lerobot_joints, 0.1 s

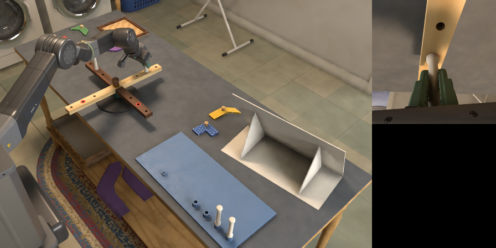R joints 60 84 20 -11 47 20, 420 -801 114, 13 -48 -87, 97 26 0, 13. Torso joints 541. Camera -813 -10 1128, 56 -46 -69, -64 -77 0
{"j1.pos": 59.6, "j2.pos": 84.1, "j3.pos": 20.2, "j4.pos": -10.7, "j5.pos": 46.8, "j6.pos": 20.5, "grip.pos": 12, "t1.pos": 540.8}

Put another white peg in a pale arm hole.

{"j1.pos": 59.6, "j2.pos": 84.2, "j3.pos": 20.0, "j4.pos": -10.7, "j5.pos": 47.0, "j6.pos": 20.5, "grip.pos": 34, "t1.pos": 540.8}
